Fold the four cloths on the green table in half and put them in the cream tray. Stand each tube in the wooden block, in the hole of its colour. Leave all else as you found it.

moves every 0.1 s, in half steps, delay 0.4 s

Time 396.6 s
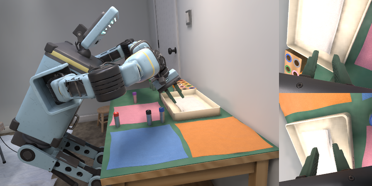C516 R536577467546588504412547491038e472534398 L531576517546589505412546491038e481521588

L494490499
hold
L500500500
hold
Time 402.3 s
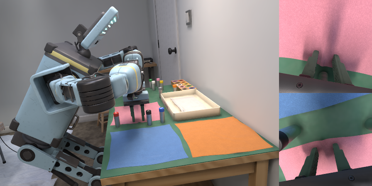C516 R488597463499600499400499496031e464540390 L486596515500600500400500497031e484532592

R502506500500500500497
hold
L500504500500500502497
L500506500500500502509
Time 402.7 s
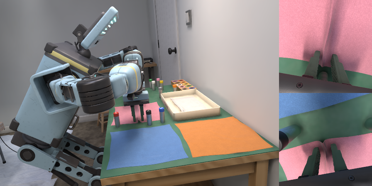C516 R488597463499600500400499496025e464540390 L486596515500600500400500497025e484532592

R500506500500500500496 L500506500500500500496
hold
R500504500500500500497
hold
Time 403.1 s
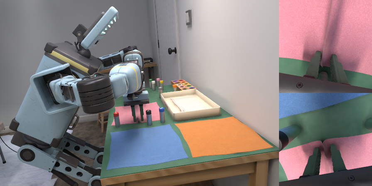C516 R488597463499600500400499496022e464540390 L486596515500600500400500497022e484532592

R502506500500500500496 L502506500500500500494
hold
L502506500500500502497
hold
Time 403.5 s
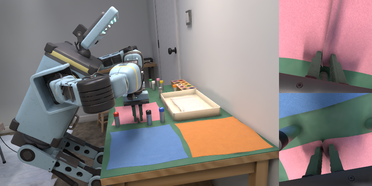C516 R488597463500600499400500496016e464540390 L486596515500600500400500497019e484532592

R502506500502500500496 L500506500500500500497
hold
R500506498500500500497 L498506500500500500503
hold
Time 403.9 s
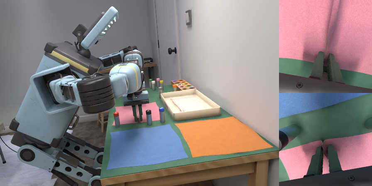C516 R488597463500600499400500496013e464540391 L486596515500600500400500497010e484532592

L500506500500500502495
hold
hold
hold
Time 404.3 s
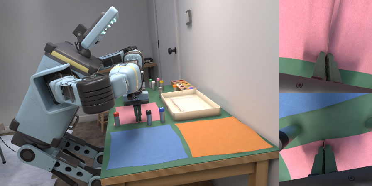C516 R488597463500600500400500496002e464540390 L486596515500600500400500497006e484532592

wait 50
R500496498 L498496500
R500486498 L498486500
R500472500 L500472502
R500462500 L500462502
R500458500 L500458500
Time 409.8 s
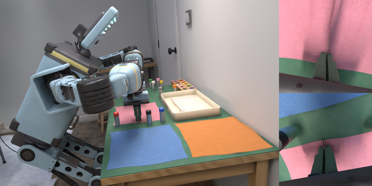C516 R488597463500600500400500496002e464540390 L486596515500600500400500497002e484532592

R500460500500498500500 L500458500500498500500
R500458500 L502458500
R498458500 L502458500
R500458500 L502458500
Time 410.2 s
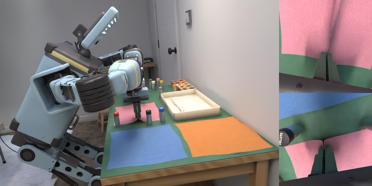C516 R488592463500600500400500496002e463538390 L486591515500600500400500497002e483530592

R502460500500500498500 L502458500502500498500
R504460500e499478506 L502460500
R504460500e499476506 L504458500500498498500
R508460501498498498500 L506460501
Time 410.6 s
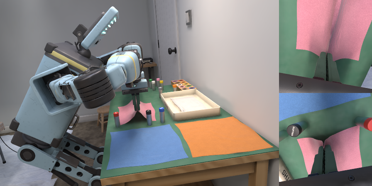C516 R488583463500600500400500495002e463535391 L486581515500600499400500496002e482525592

R510460501 L508460503500498498500
R510460501500498498500 L510460501
R512460501500498496500 L510460501500498496500e490472497
R512460501 L510460501
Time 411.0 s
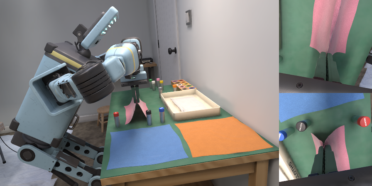C516 R489574463501600500400501495002e463531391 L486572515501600500400501495002e481521592

R512462501500500496500 L510462501500498496500
R510470501 L508470501
R508478499500498498500 L506478501500500498500
R504488500 L504488500500500498500
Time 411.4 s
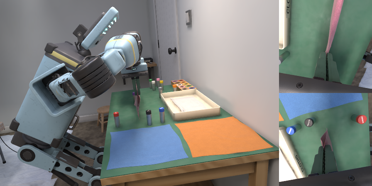C516 R491565464503600500400503494002e464527393 L488564515502600500400502494002e479516592

R502496500
hold
hold
hold
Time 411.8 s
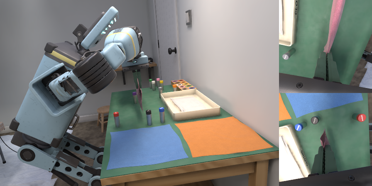C516 R494558464505600500400505493002e464525394 L490557515504600500400504493002e478513591

hold
hold
hold
hold
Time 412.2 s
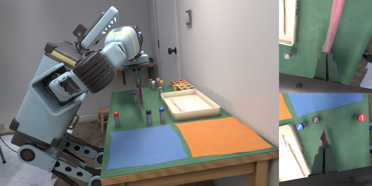C516 R494558464505600500400505493002e465524394 L490556515505600500400505493002e478512591

hold
hold
hold
R508492501500500496500 L508492501500500496500
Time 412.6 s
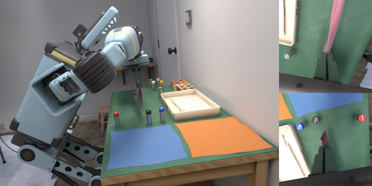C516 R494558464505600500400505493002e465524394 L490556515505600500400505493002e478512591

R518482502501500492500 L518480502501500492500
R530470503501500488500 L530470503501498488500
R540464501499500486500 L538464501501498486500
R546466502499500484500 L546466502501498484500
R552470505501500484500e505486510 L552472505501500484500
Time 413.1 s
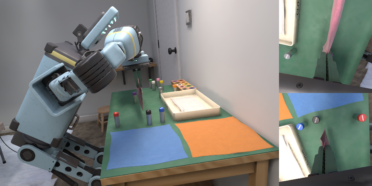C516 R494557464506600501400506493002e465524395 L491556515506600500400506493002e477512591

R562478505501498484500e507486513 L560480505502500482500
R568486506502498482500 L568488506502500482500
R572496506502500482500 L572496506502500482500
R576502507502500482500 L576502509502500482500
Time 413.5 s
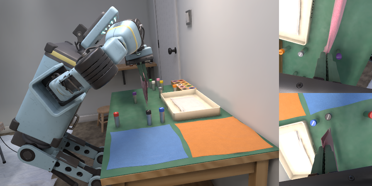C516 R502550464516599501401516493002e466522397 L498549515515599501401515492002e476508590

R576504509501500484500 L576504509502500482500
R574506508501500484500 L574508508501500484500
R572508508501500484500 L572510506501500484500
R572510506501500484500e515504515 L570510506501500486500e503504488
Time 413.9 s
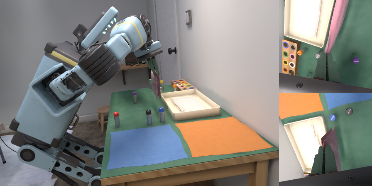C516 R516547465527596502404527492002e468521400 L512546517527596502404527493002e476508588

R568512506501500486500e515502515 L566512506501500486500e503506488
R564512508501500486500 L564512506501500486500
R564516508501500488500 L564516508501500488500
R564516508501500488500 L564516508501500488500
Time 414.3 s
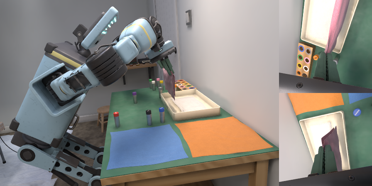C516 R532548467538592503408538493002e473523404 L528547518538592503408538493002e477510587

R562516505501500488500 L562518505501500490500
R560516505501500490500 L560518505501500490500
R554516505501500492500 L554516505499500490500
R546516506501500492500e513502517 L546516506499500492500
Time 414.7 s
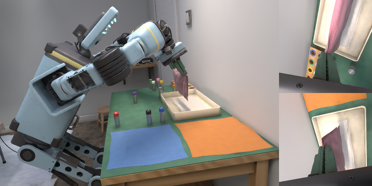C516 R546551468546589503412546493002e477524407 L542550520546589504412546493002e478513584

R540516505 L540516505501500494500
R534516503502500496500 L534516503
R530518503 L530518503
R528518502 L530518503500500498500
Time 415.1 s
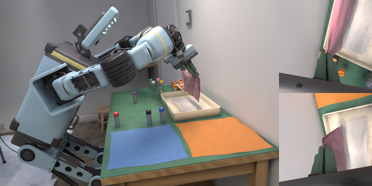C516 R559555469552585504415552493002e481527412 L555554521552585504415552493002e480517580

R524514504 L522516502
R516512501 L516512501
R508506499
L502502500
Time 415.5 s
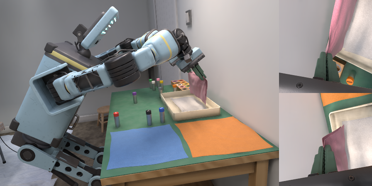C516 R566558470554584504416555493002e483528415 L562557522554584505416554493002e481521576

hold
hold
hold
R500500500
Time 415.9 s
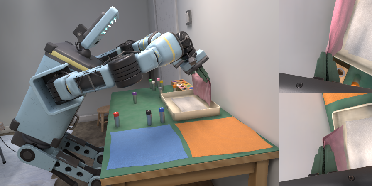C516 R571561470554584504417555493002e485530417 L566560522555584504417555493002e482523574

hold
hold
hold
hold
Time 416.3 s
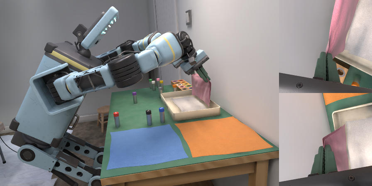C516 R571561470555584504417555493002e485529417 L566560522555584504417555494002e482523574

hold
hold
hold
hold
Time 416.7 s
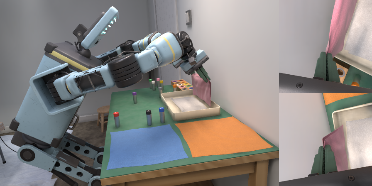C516 R571561470555584504417555493002e485529417 L566560522555584505417555493002e482523574

hold
R496504500 L496504500
R490510499 L490510499500500502500
R484516501500502502500 L484516499
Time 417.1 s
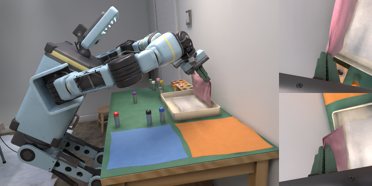C516 R571561470555584504417555493002e485529417 L566560522555584505417555493002e482523574

R480520500 L478520496500500502500
R478524498500500502500 L476522498500500502500
R478524498 L478524498
R478524498500500502500 L480524498500500502500
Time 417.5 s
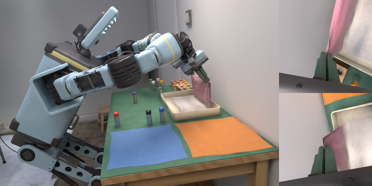C516 R570562470555584504417555493002e484530416 L565561522554584504416554494002e482523575

R478524498 L478524496
R478524498500500502500 L478524496500500502500
R480524496 L478524498500500502500
R480526498500500502500 L478524498
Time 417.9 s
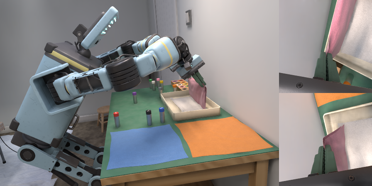C516 R565567470554584504416554494002e483532413 L561566522553584504416554493002e482524579

R480526498 L480524498500500502500
R478526498500500502500e493500487 L480524498
R478524498500500502500e491498489 L480524498500500502500
R478522498e493506489 L478524498
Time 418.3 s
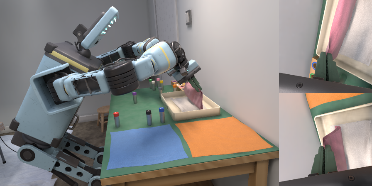C516 R561571470553585504415553494002e481534410 L557570521552585504415552493002e483525582

R478522496500500502500 L478522498500500502500
R478524496 L476524496
R478522498500500502500 L476522498500500502500
R476522498 L476522498500500502500
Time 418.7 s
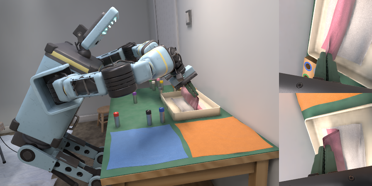C516 R556578470552586504415552494002e480535407 L552576521551586504414551493002e483527584

R476522498500500502500 L476522498
R476522498500500504500 L476520496500500502500
R474522496 L474520498
R474520496500500502500 L474520498500500504500
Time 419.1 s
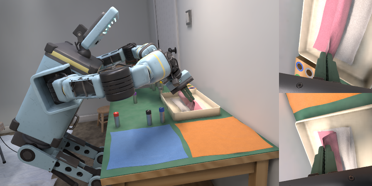C516 R551582469551586504414551494002e478537405 L547581520550586504414550493002e483528586

R476520498 L476520498
R482516498500500502500 L480516498
R486512499 L486512499
R492506499 L494506499
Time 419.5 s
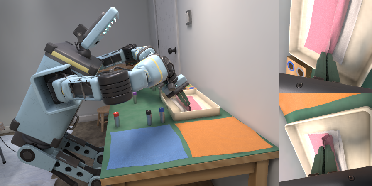C516 R546587468549587504413549494002e476539402 L542585519549587504413549493002e483529588

hold
hold
hold
hold
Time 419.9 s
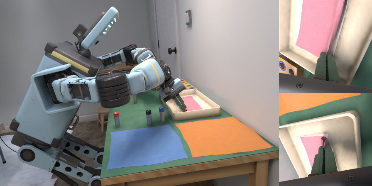C516 R541590468548588504413548493002e475541400 L537589519548588504413548493002e484530589

R500500500500500500518 L500500500500500500518
hold
hold
hold
R498496500 L498496500
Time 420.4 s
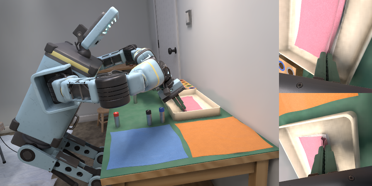C516 R541591468548588504413548493002e475541400 L537589519548588504413548493002e484530589

R496490500 L494490499
R492484499 L492482497e496484502
R488478499 L488478499e496482502
R486474499 L486474499e496482502
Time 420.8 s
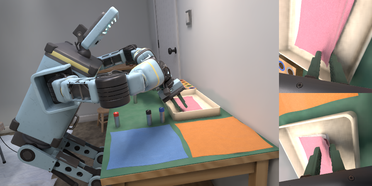C516 R541591468548588504413548493020e475541400 L537589519548588504413548493020e484530589

R486472497 L486472499e496484502
R486472497500500502500 L484472499500500502500e496484502
R486472499500498504500 L484472499500500504500e496486504
R482464498499498506509 L482464498499498506509e494480501
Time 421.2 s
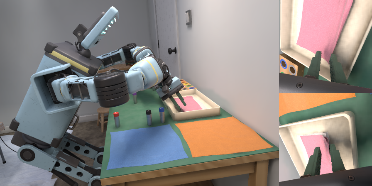C516 R539587468548588504413548493020e474539399 L535586519548588504413548493020e483528589

R474454498497500510500 L476456498499498508500e492474499
R468442497497500512511 L470442495499500512516
R466436497499498514500 L466436497499500514500
R470444495499498514504e495466506 L468442497499498514504
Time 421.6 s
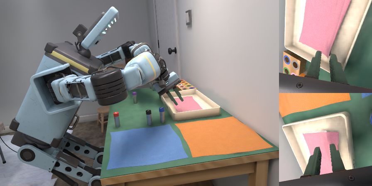C516 R536581467547588504412547493020e472537398 L532580518547588504412547493020e482524590

R478456498499500512500 L476456498499498512500
R486474499499500508500 L486474499499500508500
R494490499 L494488499
hold
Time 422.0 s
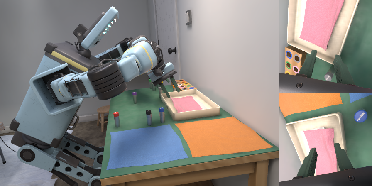C516 R530570467540592503409540492038e472532399 L526568518540592503409540492038e480518590

R500500500
hold
hold
B500497500
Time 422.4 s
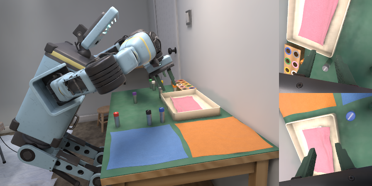C516 R527563467534594503406534492042e471528399 L522562518534594503406534491042e479515589

B500492500
B500487500
B500484501
B500480501
B500477501
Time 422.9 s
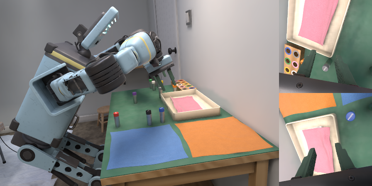C516 R527563466534594503406534491042e471528399 L522562517534594503406534491042e479515589

B500474500
B499471500
B499468501
B500465501
